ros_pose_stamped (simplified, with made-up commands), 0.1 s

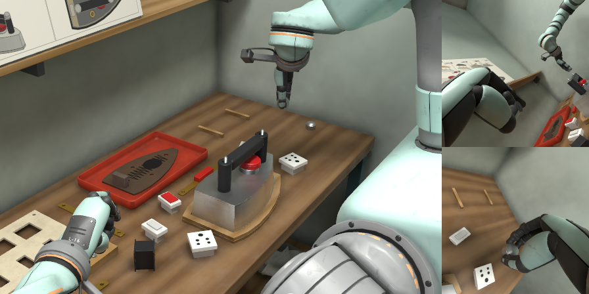R 473 -368 155, 0 -1 -100, 42 -91 1, 16, tips 12 26 104, 20 53 105, 5 55 105. L 450 131 166, 33 -78 -53, -20 48 -85, 0, tips 18 -37 67, 15 -39 104, 5 -37 62. Base. Camera -43 596 650, 50 -72 -49, -82 -58 3
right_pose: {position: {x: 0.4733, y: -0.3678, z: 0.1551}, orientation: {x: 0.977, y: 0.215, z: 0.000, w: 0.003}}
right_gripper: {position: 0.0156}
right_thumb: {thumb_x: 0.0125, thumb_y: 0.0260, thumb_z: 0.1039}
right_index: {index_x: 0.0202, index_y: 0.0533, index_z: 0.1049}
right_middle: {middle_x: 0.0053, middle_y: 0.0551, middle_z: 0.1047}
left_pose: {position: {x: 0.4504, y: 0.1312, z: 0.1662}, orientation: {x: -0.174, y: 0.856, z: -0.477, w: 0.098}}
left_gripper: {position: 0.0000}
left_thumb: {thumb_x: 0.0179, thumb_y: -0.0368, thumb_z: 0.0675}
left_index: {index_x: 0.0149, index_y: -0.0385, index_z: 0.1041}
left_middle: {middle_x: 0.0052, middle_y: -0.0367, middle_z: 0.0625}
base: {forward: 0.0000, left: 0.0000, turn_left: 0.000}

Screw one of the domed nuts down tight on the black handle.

right_pose: {position: {x: 0.4702, y: -0.3455, z: 0.1577}, orientation: {x: 0.918, y: 0.396, z: 0.001, w: -0.002}}
right_gripper: {position: 0.0008}
right_thumb: {thumb_x: 0.0137, thumb_y: 0.0393, thumb_z: 0.0998}
right_index: {index_x: 0.0192, index_y: 0.0467, index_z: 0.1031}
right_middle: {middle_x: 0.0050, middle_y: 0.0479, middle_z: 0.1019}
left_pose: {position: {x: 0.4506, y: 0.1307, z: 0.1662}, orientation: {x: -0.174, y: 0.856, z: -0.477, w: 0.098}}
left_thumb: {thumb_x: 0.0178, thumb_y: -0.0370, thumb_z: 0.0674}
left_index: {index_x: 0.0149, index_y: -0.0393, index_z: 0.1046}
left_middle: {middle_x: 0.0054, middle_y: -0.0362, middle_z: 0.0623}
